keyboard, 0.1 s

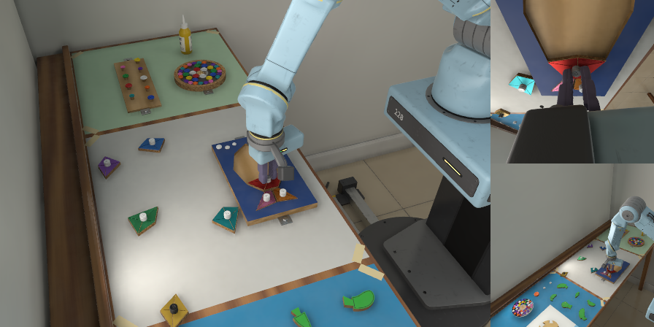R 34 653 695, 1 100 0, 83 0 55, 12. Base. Camera 690, -1 67 75, 100 1 0

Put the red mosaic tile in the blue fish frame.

> a1 f1 w1 x3
